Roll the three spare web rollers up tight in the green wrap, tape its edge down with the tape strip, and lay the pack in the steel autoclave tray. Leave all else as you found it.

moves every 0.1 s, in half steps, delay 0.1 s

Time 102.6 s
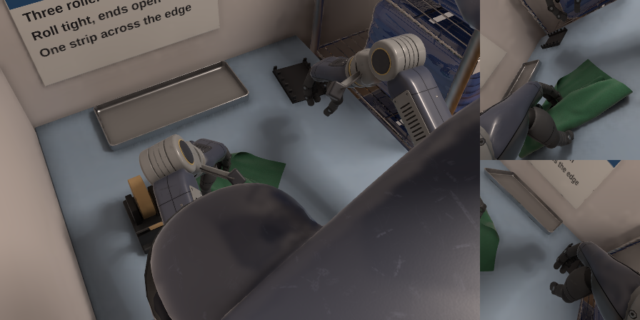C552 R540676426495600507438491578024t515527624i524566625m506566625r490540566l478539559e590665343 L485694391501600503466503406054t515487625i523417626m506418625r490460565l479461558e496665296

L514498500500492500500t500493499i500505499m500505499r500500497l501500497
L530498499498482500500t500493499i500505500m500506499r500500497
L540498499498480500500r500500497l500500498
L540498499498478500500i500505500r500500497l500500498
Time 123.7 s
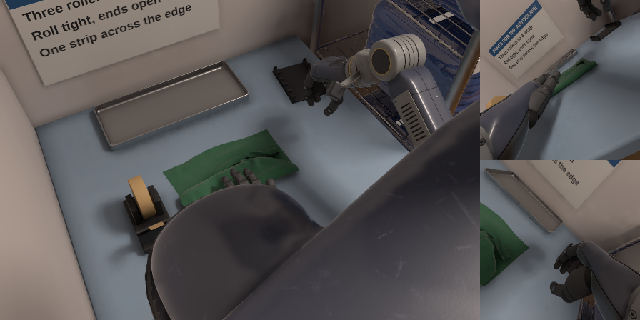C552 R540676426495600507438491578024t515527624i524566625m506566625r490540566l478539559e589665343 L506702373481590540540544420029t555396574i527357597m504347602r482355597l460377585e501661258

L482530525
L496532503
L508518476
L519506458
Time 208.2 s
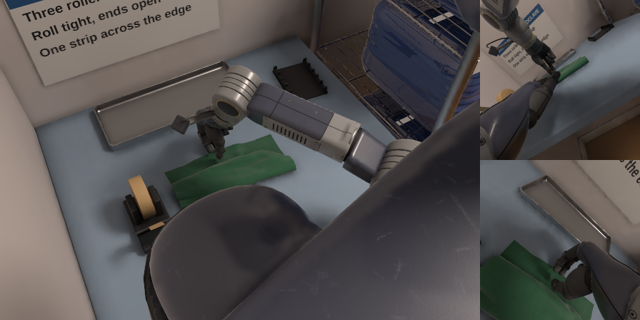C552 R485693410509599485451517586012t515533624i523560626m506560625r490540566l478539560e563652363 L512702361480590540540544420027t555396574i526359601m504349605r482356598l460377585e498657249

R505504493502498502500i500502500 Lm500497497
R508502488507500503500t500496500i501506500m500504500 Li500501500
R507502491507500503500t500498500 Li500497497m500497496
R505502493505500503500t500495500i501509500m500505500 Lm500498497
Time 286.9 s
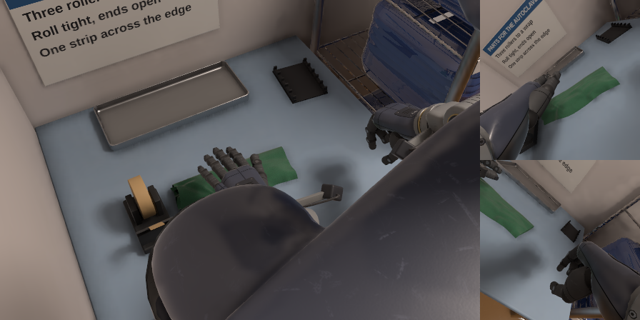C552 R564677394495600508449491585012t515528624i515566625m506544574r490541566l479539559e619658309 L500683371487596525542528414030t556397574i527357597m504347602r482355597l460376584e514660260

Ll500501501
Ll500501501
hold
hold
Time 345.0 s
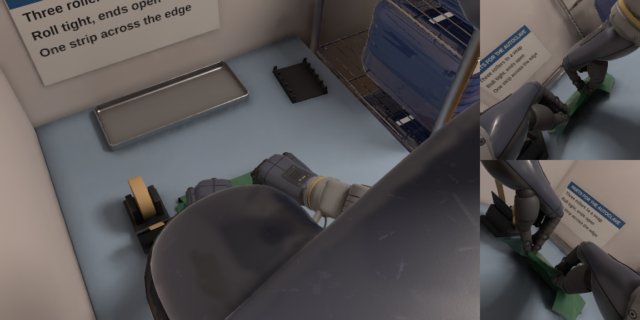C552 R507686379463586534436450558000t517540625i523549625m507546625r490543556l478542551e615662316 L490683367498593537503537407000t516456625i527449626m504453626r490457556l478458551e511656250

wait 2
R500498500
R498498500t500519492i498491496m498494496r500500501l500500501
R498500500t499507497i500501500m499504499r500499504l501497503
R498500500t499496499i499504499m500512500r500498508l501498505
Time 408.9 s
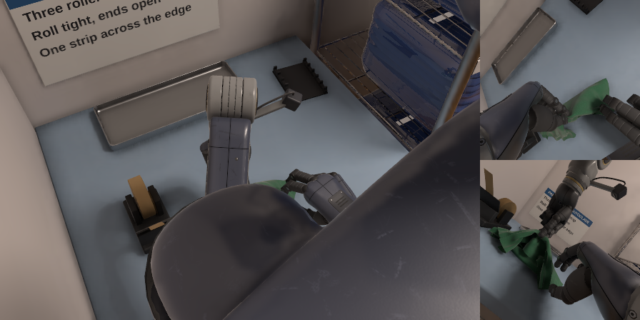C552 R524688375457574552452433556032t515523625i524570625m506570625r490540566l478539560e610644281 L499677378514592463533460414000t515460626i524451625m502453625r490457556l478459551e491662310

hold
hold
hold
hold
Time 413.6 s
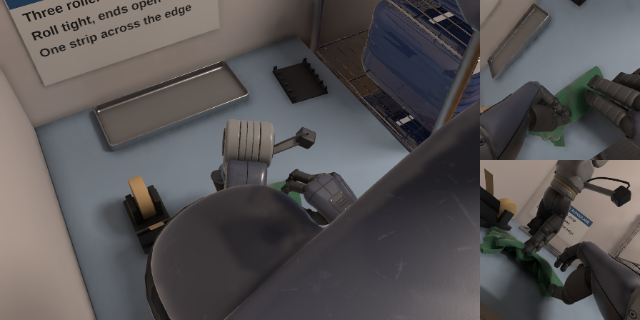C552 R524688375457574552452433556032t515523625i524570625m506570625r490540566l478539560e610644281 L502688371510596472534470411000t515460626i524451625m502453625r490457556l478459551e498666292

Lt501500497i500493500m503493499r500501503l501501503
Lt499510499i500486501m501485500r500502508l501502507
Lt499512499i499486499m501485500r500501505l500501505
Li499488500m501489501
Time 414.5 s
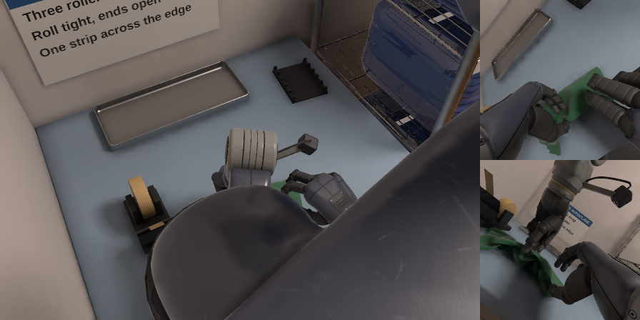C552 R524688375457574552452432556032t515523625i524570625m506570625r490540566l478539560e610644281 L502688371510596475534473410020t515471624i523435625m506436625r490459565l478461559e498666291

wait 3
L500496498502500500500t500503500i500497500m500497500
L499480494509500503500
L498464490517500507500t500504500i500496500m500496500
L490462488522500508500m500497500
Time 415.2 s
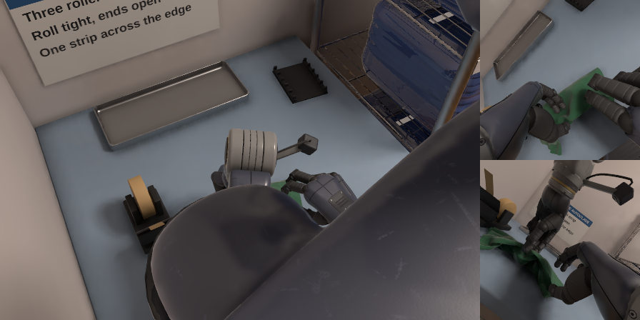C552 R524688375457574552452433556032t515523625i524570625m506570625r490540566l478539560e610644281 L502686371509597477534476409024t515473624i523434625m506434625r490459566l479461559e498666290

L477470484521502506500
L458482479519506507500t500501500
L443494475517510507500
L434498473517510505500
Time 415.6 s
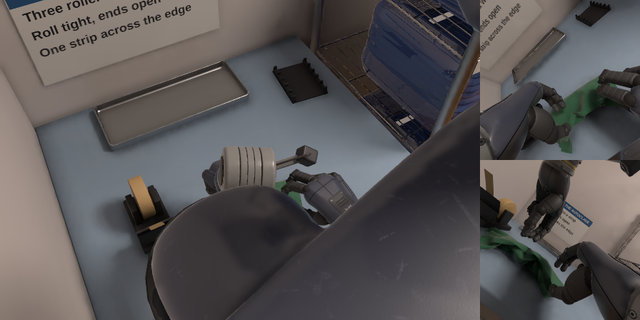C552 R524688375457574552452432556032t515523625i524570625m506570625r490540566l478539560e610644282 L497680368503600493533492406029t515475624i523431625m507431625r490459566l479461559e502666280

L439498474517508505500
L463498484511504504500
hold
hold
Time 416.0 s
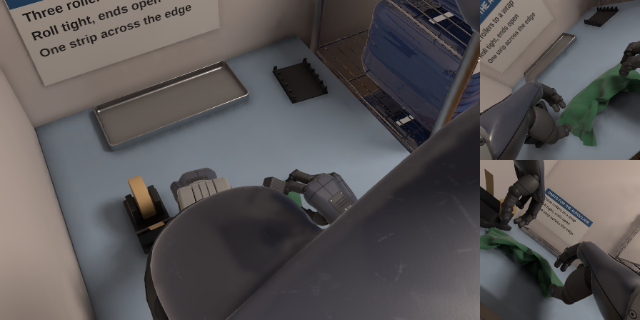C552 R524688375457574552452432556032t515523625i524570625m506570625r490540566l478539560e610644282 L484680364499600504528504404030t515476624i523431625m507431625r490459566l479461559e510664270

hold
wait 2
L502500500
hold
L502500500
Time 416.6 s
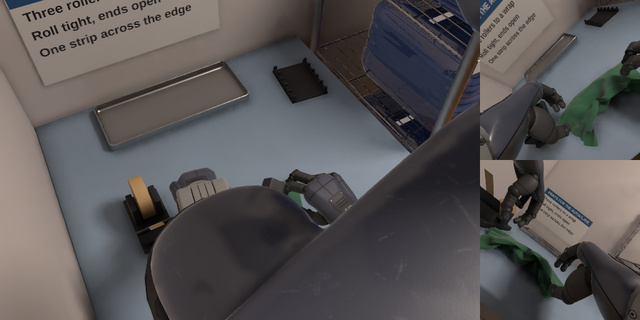C552 R524688375457574552452432556032t515523625i524570625m506570625r490540566l478539560e610644281 L484680364499600504528504404030t515476624i523431625m507431625r490459566l479461559e510664270

hold
hold
R500498500490494490500t500506500i500492500m500492500 L509504494502508500500t500495500i500505500m500505500
R500494502481488481500i500490500m500490500 L514510489502514502500
R500492502478488477500i500495500m500495500 L516510487504516501500i500505500m500505500
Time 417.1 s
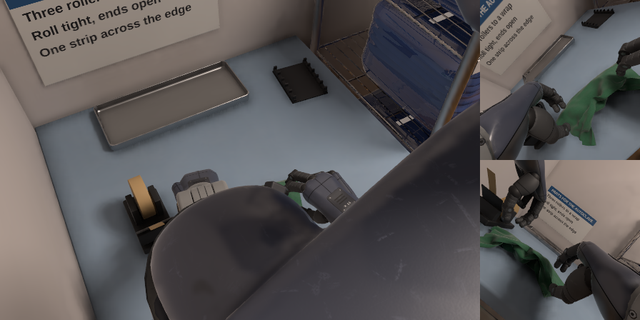C552 R524687375460580544445440559022t515527625i524564626m506564625r490540566l478539560e612645283 L486681363499600505523505403023t515472624i523435625m507434625r490459566l479461559e511663268

R500494502478488477500t500505500i500496500m500496500 L518510487504516499500t500496500i500505500m500505500
R500494502480488477500t500505500 L516510487504516499500t500496500
R500494502480488477500t500502499 L516510487504516501500
R500494502478488477500t501509497i499495498m500495498r500500498l501500498 L516510487504516501500t500496499i500503499m500502499
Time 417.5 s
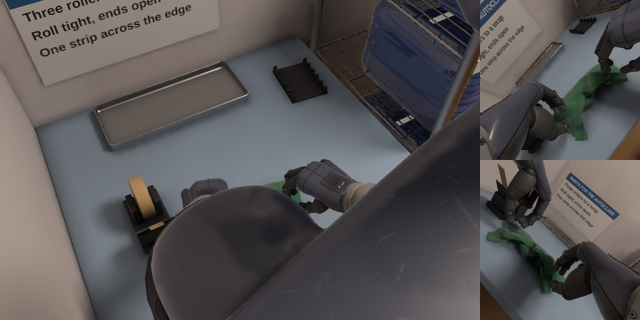C552 R525687375472592528431461561013t515532624i524560626m506560625r490540566l478539560e610650289 L490683360499600508510508401013t515468624i523439625m506439625r490459566l479461559e514661262

R500496502478488477500t500501500i499500500m500500499r500501500l501500500 L516510487504516499500t500499500i500501500m500501500
R498496502478486477500i500501500m500501500r500501500 L518510489502518500500t500496499i500502499m500502499r500500499
R498496502478488479500r500500501l500500501 L516510489502516502500t501492498i499504499m500504499r500500497l500500498
R502496500487494486500 L509506492t500501500i500499500m500499500r500501500l500500501
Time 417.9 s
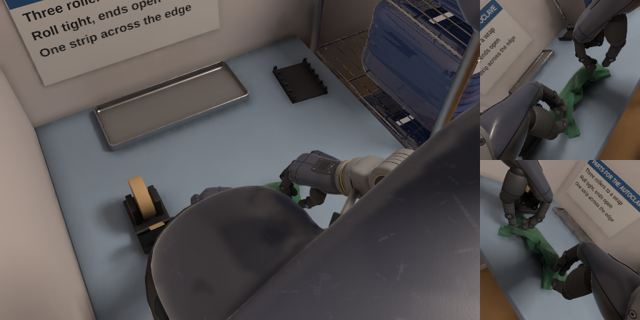C552 R525686375485598512421481559011t515534624i523560625m506560625r490541566l479539560e607657299 L493685358500599510499510401009t515465624i523442625m506441625r490459565l479461559e516660259

R502498498495498495500 L504502497502502500500m500498501r500500501l500500501
Lr500500502
hold
hold
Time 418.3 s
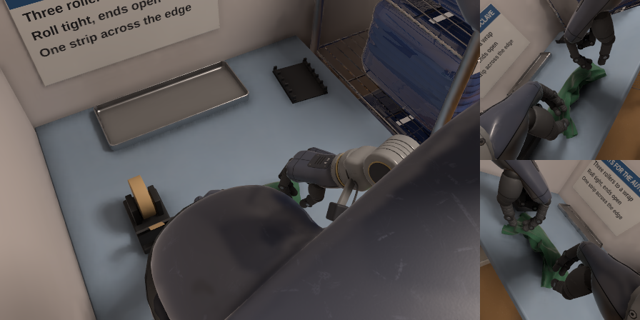C552 R525686375489599508420486558012t515533624i524560625m506560625r490540566l479539560e605660305 L494686358500599511496511401011t515466624i523440625m507440625r490460566l479461560e516659257

hold
L500498498
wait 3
R500504498t500506500i500496500m500496500 L497504496498500500500t500496500i500504500m500505500
R498508498500500498500 L495508495496500501500
R497510496497500496500i500496500m500495500 L495510493496500499500i500504500m500505500
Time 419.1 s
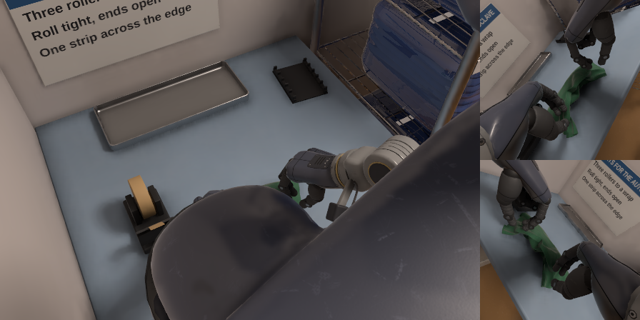C552 R525687375489599508420487558007t515536625i524558625m506558625r490540566l479539560e605660305 L493687357500599510496510401008t515465624i524442625m507442625r490460566l479461560e516659257

R497510496t500505500i500495500m500495500 L495510493496500499500t500497500i500504500m500505500
R498510498498500498500t500505500m500495500 L497510492496500501500t500497500i500504500m500505500
R497508496497500496500i500495500m500496500 L497508492496500501500i500505500m500505500
R497508496t500504498i499498499m500499499 L495508495t500497501i500505500m500506500
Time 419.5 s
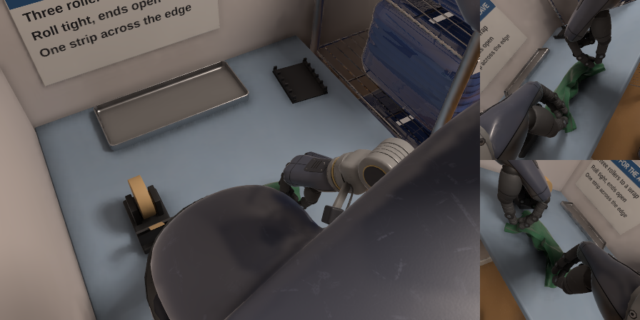C552 R524689374491599506419490558000t515542625i524553625m506552625r490540566l479539560e605661306 L492689356500600507496507400000t515461624i524447625m507448625r490460566l479461560e516659258

R498508498500500498500t501511496i498495498m500495498r500500498l500500498 L495508495498500500500t500497501i500505500
R498510498t501512496r500500497l501500497 L497510494t500496500i500505499
R500512498t500504499i500498500m500498500r500500497 L500512498498500500500t500493499
R502512498r500500497l501500497 L502514500t500494499i500499500m499498499
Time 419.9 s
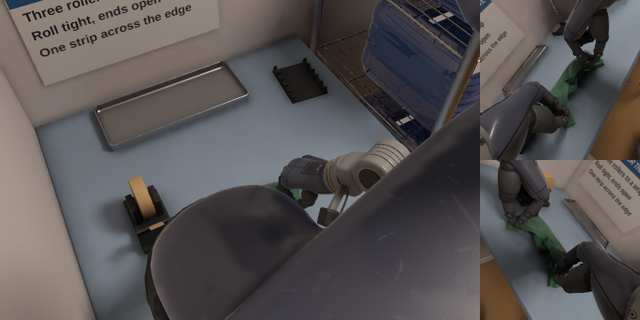C552 R523691374493600505419491558000t515544624i523552625m507552625r490540564l479539558e605661307 L491691355500600505496505400000t515461625i524452625m507451626r490460566l479461560e517659258

R502512498i500498499m499498499r500500497 L502512500t500492498i499503499m499505498r500500499l500500499
R502512500t501511496i499494498m499495497r500501498l500501498 L502512498t501487495i497507498m499508496r500500497l500500497
R502510500t502519492i498491496m499491495r500501498 L500512498t501482492i496511496m499512494l501500497
R506506499500504500500t502521491i497490496m499490495r500501497l500501498 L497506496500498500500t501481492r500500497
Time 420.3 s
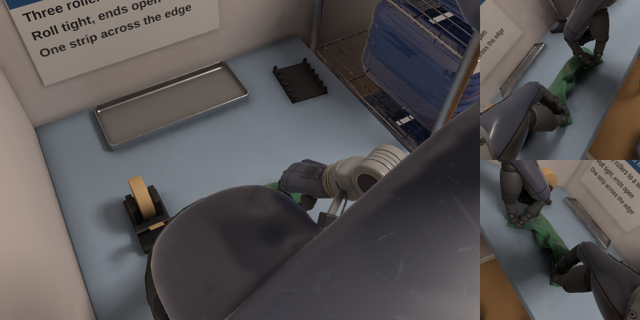C552 R523694374493600505419491558000t515544624i524552625m506551625r490540561l479539555e605661306 L491694355500600505496505400000t515458625i524451625m507451626r490460565l478461559e517659257

R512502500500508500500m499491495l500500498 L495500493500496500500r500500497l501499498
R516500501500512500500r500501497l500501498 L492500491500496500500l501500498
R516500501500512500500l500501498 L493500493500496500500r500500497l500500498
R516500499500510500500 L493500493l500500498
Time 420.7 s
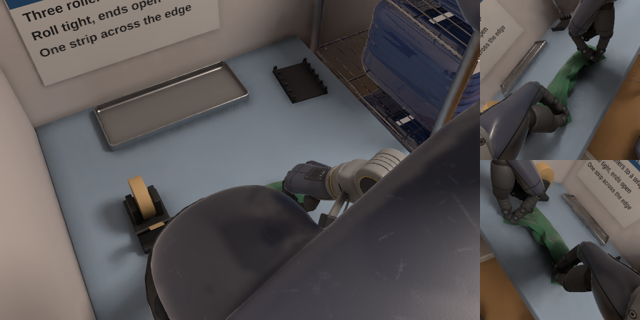C552 R526695374493600505423491563000t515546623i523552625m505550625r490541558l479540553e605660303 L490695354500600505499505400000t516458625i524451625m508453626r490460561l479460555e518658256

R516500501500510500500r499501499l500501499 L491500493500496500500r500499497l500500498
R516500501500512500500r499501499 L492500491500496500500l500499498
R516500501500512500500 L492500491500496500500r500499498l500499498
R514500502500510500500r500501499 L493500493r500499498
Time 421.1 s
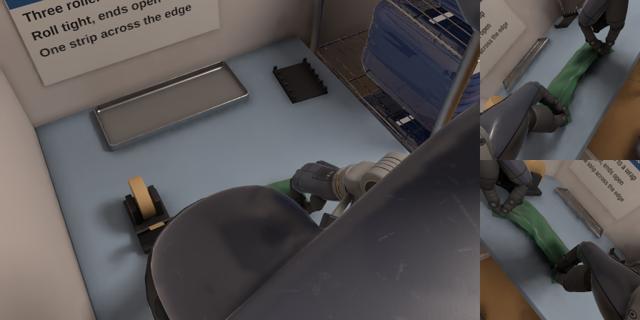C552 R529695374493600506428491569000t515547623i523552625m505550625r490542557l478542551e605658299 L488695352500600505501505400000t516458625i524451625m508453626r490459558l479460553e518658256

R514500502500510498500 L493500495500496500500l500499499
R510500500 L495500497r500499499l500499499
Lr499499499
L500500498
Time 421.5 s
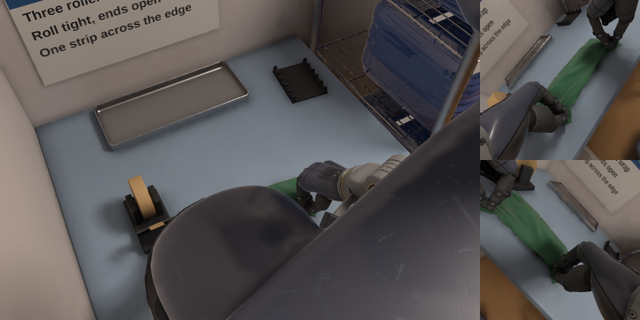C552 R532695375494600506433492574000t515547623i523551625m505551625r490543556l478542551e605656297 L486694351500600505504505400000t516458625i524451625m508453626r490458556l478458551e519658255

Lr500499499
R500498500
R500492500 L502492502r500499500
R498484500502502502500t503517492i498491496 L503482504t501482493
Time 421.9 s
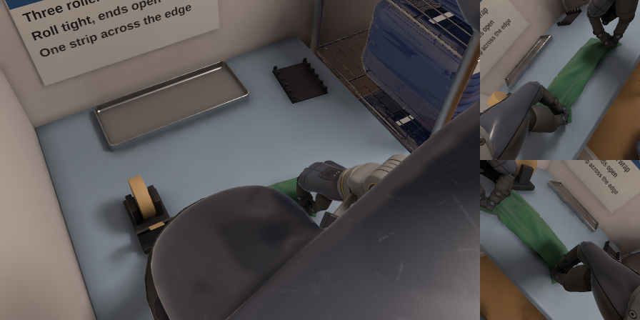C552 R532694375495600506433492574000t515547623i523551625m505551625r490543556l478542551e605656297 L486694351500600505504505400000t516458625i524451625m508453626r490457556l478458551e519658255

R496476503505504505500t502508496i499497498m500498498r500499502l501499501 L501476506500498500500t500490496i499503499m498503497r500501502l500501501
R494474503510504509500t501491500i501507499m501509500r500499504l501499503 L501474508500494500500t499505499i501491501m499490500r500502506l500501503
R494472503516506511500t501483501i502515500m501512500r500498507l501498507 L500470512500490500500t499516500i501483500m499484500r500501506l501503506
R495468505521510515500t500480502i500512501m501515501 L498468514500486500500t499517501i501484501m500485501r500501504l501502507
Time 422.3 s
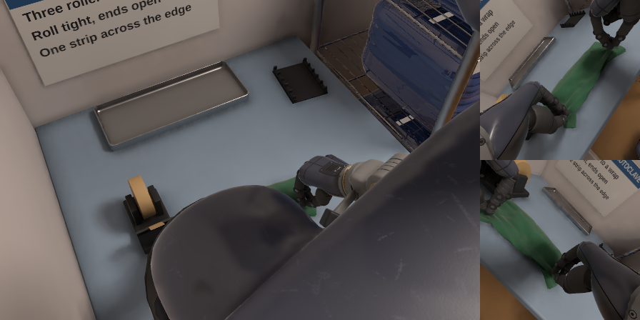C552 R530688376489598514436482575002t516540623i524558624m506558624r490542560l479541554e606655294 L486688353500600505508505400002t515462624i524445627m507445625r490459561l478460554e518659258

R492468503521512517500t499485501i499510501l500499504 L498468514500486500500t500513500i500487498m500487500r500500502
R492472503519510517500r500500502 L498470514500486502500t500505500i499493499r500500502
R496484503512506510500t500497500m500502500r500500502l500500501 L499482508r500500502l500500501
Ri500501500r500500502 Lr500500502
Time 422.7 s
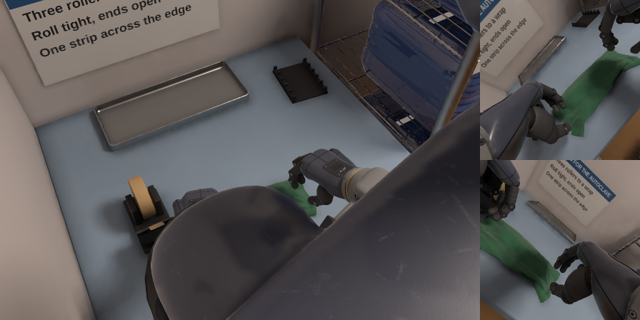C552 R528683377480594527444467576027t515526624i523567626m506568625r490541564l479540558e606650287 L486683356499600505517505402027t515475624i524432625m507432625r490459563l479461559e516661261

Rl500499501
Lr500500502
R502500502498498498500 L500500500r500501501
R500506510490496491500 L497506509500502502500r500501501
R499512518482496487500 L493514519499502506500
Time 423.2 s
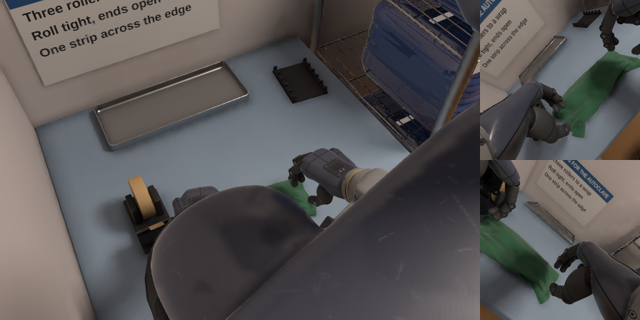C552 R529683378480594527444467576028t515525624i523568626m506568625r490541566l478539560e606650287 L486683356499600505517505402028t515475625i523432625m507432625r490459566l478461559e515661262

R498514525477494484500 L492516526499504508500
R498516523477492482500 L492516526499504508500
R499518518481494485500 L493520519499502508500
R500520514486496488500 L496524513499502506500
